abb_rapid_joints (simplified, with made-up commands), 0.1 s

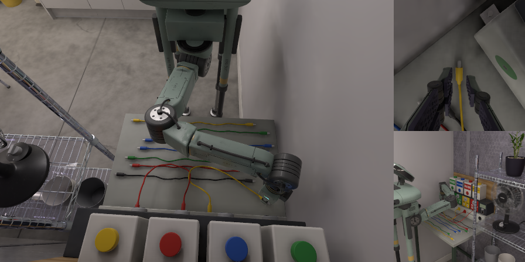R joints 18 102 -83 89 100 -90 19, 734 275 60, 8 10 -99, 79 -61 0, 21. Torso joints 572. Base. Camera 865 54 802, -45 -4 -89, -6 100 -2
MoveAbsJ [18.3,102.4,-83.1,88.5,99.8,-90.3,19.2], v10, fine, tool0;
g_MoveTo 21.5;
Set_torso [572.4];
Set_base [0.0,0.0,0.0];

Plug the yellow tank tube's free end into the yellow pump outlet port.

MoveAbsJ [20.7,101.2,-84.6,92.5,98.9,-87.5,19.8], v200, fine, tool0;
Set_base [0.2,0.0,0.0];
